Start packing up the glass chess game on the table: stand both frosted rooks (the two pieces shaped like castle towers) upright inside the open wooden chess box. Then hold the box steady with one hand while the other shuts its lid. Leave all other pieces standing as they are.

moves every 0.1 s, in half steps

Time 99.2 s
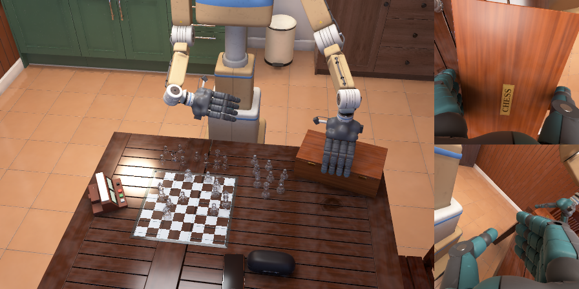C541 R510806660593536507528442424039t500466681i543531684m514531684r486531684l457531684e457752732 L619813595501600501526499596156t500617668i543387671m514387671r486387671l457387671e610728675

Lt500501499i500498498m500498498r500498498l500498498
Lt500504496i500495497m500495497r500495497l500495497
Lt500506494l500493496
Li500498499m500498499r500498499l500495497
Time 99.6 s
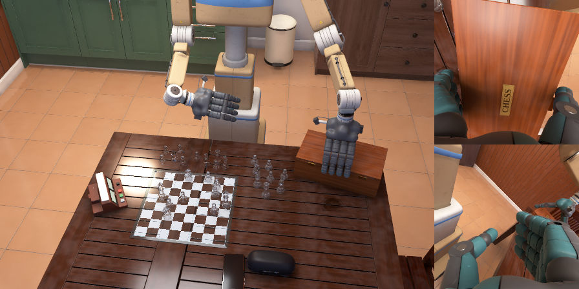C541 R510806660593536507528442424039t500466681i543531684m514531684r486531684l457531684e457752732 L619813595501600501526499597156t500619665i543383668m514383668r486383668l457383668e610729675

Lt500502498l500499500
L500492502t500501499i500499500m500499500r500499500l500499500
L500476502498498500500t500502498i500496498m500496498r500496498l500496498
L498456502
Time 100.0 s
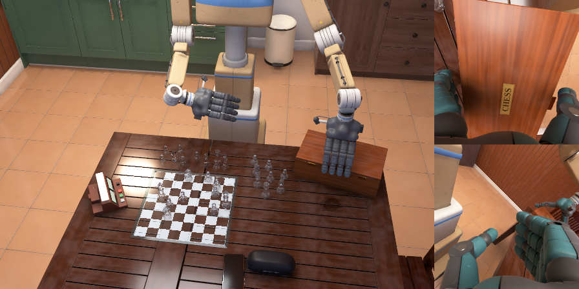C541 R510806660593536507528442424039t500466681i543531684m514531684r486531684l457531684e457752732 L619811595501600500525500597156t500622662i543381667m514381667r486381667l457381667e611729675

L497438503498498500500
L496430507494498499500
L496430516484498496500
L492432525473500492500
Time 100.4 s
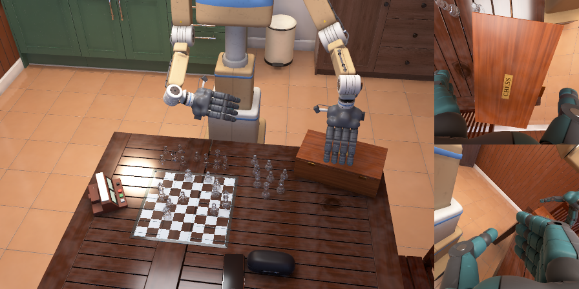C541 R510806659593536507528442424039t500466681i543531684m514531684r486531684l457531684e457752732 L619798596503600494524505597156t500623661i543378666m514378666r486378666l457378666e617730683

L491436533470500489500
L489438532469500491500
L490450524475500492500
L495464515483500494500
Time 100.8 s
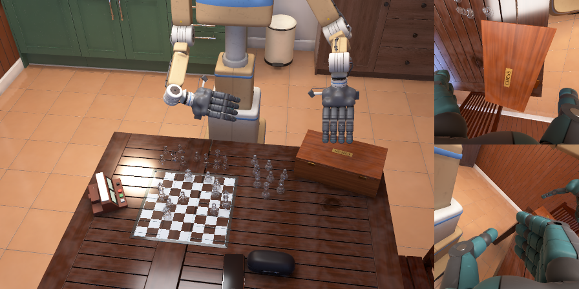C541 R510805660593536507528442424039t500466681i543531684m514531684r486531684l457531684e457752732 L617785601510595472526525593156t500623661i543378666m514378666r486378666l457378666e625733700

L496480509490500498500
hold
hold
L498496502
